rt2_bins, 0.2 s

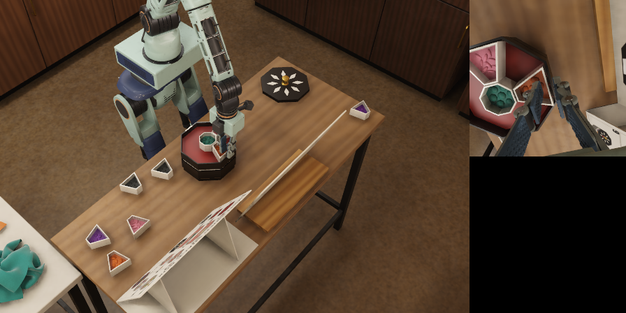R 456 -132 128, -1 0 -100, 100 0 -1, 20. Base. Camera 1196 -950 1479, -41 47 -78, 75 66 1

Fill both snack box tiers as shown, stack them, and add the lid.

0 128 126 140 128 128 128 218 128 128 128
